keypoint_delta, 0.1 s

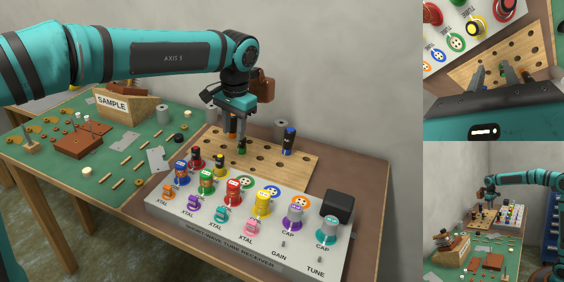R 54 467 676, 0 100 0, -70 0 72, 39. Camera 598, -1 59 81, 100 1 0

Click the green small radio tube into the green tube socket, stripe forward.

R526521548494499495508499507
